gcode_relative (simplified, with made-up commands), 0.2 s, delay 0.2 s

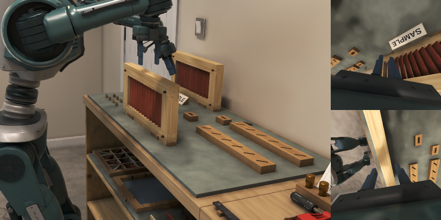R 391 89 252, 0 -1 -100, 98 21 0, 50. L 551 375 160, 36 -19 -91, 58 81 6, 17. Base. Camera 131 -1316 484, 22 94 -27, 98 -22 4

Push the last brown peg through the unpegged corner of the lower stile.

T2 G91 G1 X3.4 Y2.8 Z-1.3 A-0.6 B0.2 C0.8 S16.6
